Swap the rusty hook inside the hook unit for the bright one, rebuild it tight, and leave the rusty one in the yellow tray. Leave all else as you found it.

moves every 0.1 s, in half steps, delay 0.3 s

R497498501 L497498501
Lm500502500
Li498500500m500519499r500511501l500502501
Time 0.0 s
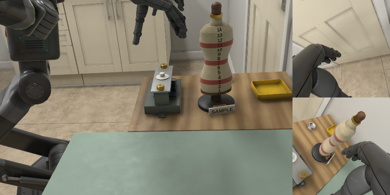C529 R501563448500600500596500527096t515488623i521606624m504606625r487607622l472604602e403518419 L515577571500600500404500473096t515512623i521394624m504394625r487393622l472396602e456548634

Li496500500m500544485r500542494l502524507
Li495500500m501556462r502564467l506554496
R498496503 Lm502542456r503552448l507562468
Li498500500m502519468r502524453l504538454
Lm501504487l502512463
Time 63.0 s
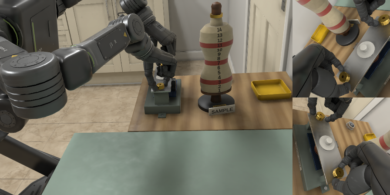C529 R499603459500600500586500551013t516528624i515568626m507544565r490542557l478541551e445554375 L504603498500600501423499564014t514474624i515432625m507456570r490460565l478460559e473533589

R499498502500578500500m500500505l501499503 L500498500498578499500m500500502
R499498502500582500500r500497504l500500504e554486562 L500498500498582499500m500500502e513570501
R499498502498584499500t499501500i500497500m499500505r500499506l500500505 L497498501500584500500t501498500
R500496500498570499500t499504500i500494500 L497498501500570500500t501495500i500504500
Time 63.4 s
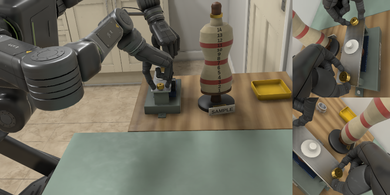C529 R500603459500600500600500501013t516527624i515568626m507544569r490541560l479539555e453555382 L505603498500600500465500594014t514474624i515432625m507457572r490460566l479461560e472537593

R497498501500544500500i500494500r500501503e526496537 L496496500498546499500
R497498498500516500500t500499500i500494500m500500501 L497498498498516499500t500495500
R497498498500492500500t501502499i500497499 L497498498500494500500t500501500i500504500
R498498499500464500500t501508498i501491497m500500499r500500499l501500499 L498498499502464501500t500496499i500503500
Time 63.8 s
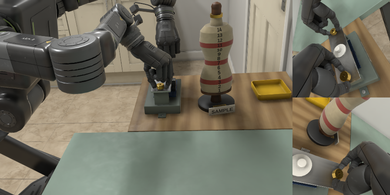C529 R500603459500600500591500457010t514528624i515564626m506544574r490540565l478539559e461553392 L505603498500600500509500600010t515471625i515435625m507457574r490460566l479461560e475547591

R497498501500438500500t501513497i502486495m500500497r500500497l501500497 L498498499502438501500t501490497i501507498m500500498r500499498l500500498e485452512
R497498501500422500500t501514496i502485495 L497498501501422498500t501484495i502512496m500500497r500500497l501500497
R496498500500418500500t501514496m500500497r500500497 L496496500499420497500m500500497
R497498501502422501500m500500497r500500497l501500497 L497498498498422499500t503485496i502512496m500500497r500500497l501499497e494476501
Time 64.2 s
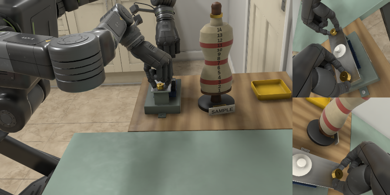C529 R500603459500600500597500474008t515529624i515562625m506544573r490540565l479539558e458553388 L505603498499600500491500600009t515470624i515437625m507457573r490460566l478461560e474544592

R497498501502418501500m500500497 L497498498499418502500m500500497r500500497e507520497
R497498501502408501500t500512497m500500497r500500497 L498498499500408500500m500500497l500500498e517536487
R496498500502402501500i503485495m500500497r500500497l500500498e459488463 L498496499500400500500i501512496m500500497r500500497l500500498
R496498500503402499500 L499496497500400500500
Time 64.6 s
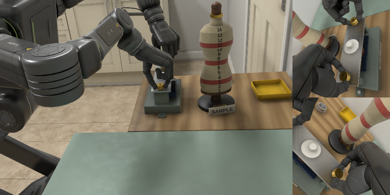C529 R500603459500600499597500526007t516531624i515563626m506544569r491540561l480539555e449553378 L505603498500600500443500582008t513469624i516438625m507456569r490460562l479460556e472538593

R497498498503406499500m500500497r499501498l500501498 L498496496500404500500m500500497r500499497l500499498
R498498499502406501500 L499498497501406498500
R498498499502406501500m500500497l500501499 L499498497501406498500t505485496m500500497r500499498l500499498e536492412
R497498498502402501500m500501498r500501499l500501499 L499498497500402500500e531484404
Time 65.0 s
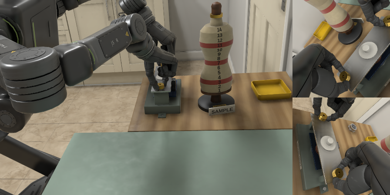C529 R500603459500600500563500577007t514531624i516563626m506544566r491540558l479539553e444552374 L505603499499600500406499534008t513470624i515438625m507456566r490460559l478460554e477541585

R497498498502398501500 L498496499502396501500e527484399
R497498498500392500500 L498496499502392501500m500499499r500499499l500499499e518468391
R497496498499390502500m500500499r500501499l500501499 L499496497502390501500e506444388
R497494498499410502500 L499492497503410499500
